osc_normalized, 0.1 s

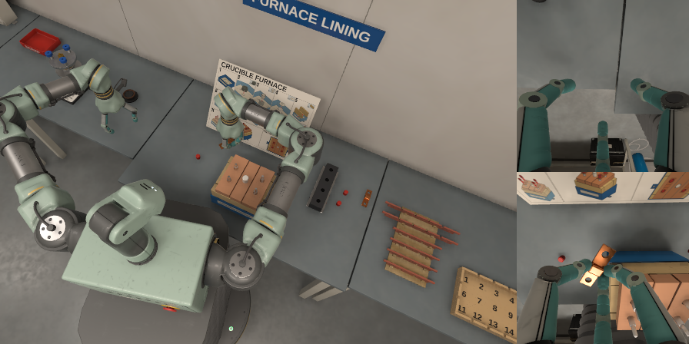R 523 -70 935, 0 0 -100, -71 -71 0, 14, tips 0 -27 147, 7 6 148, -8 5 147. L 525 357 941, 0 0 -100, 29 -96 0, 90, tips 0 54 147, 46 -27 147, -46 -27 147. Base. Camera -88 -235 1953, 45 4 -89, 19 -98 6

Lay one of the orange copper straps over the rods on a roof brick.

[-0.078, -0.029, 0.051, 0.002, 0.005, 0.109, 1.00, 0.000, 0.000, 0.000, 0.000, 0.000, 0.000, 0.000, 0.000, 0.000, 0.000, 0.000, 0.000, 0.000, 0.000, 0.000, -0.27, 0.000, 0.000, 0.000, 0.000, 0.000, 0.000, 0.000, 0.000, 0.000, 0.000, 0.000, 0.000]
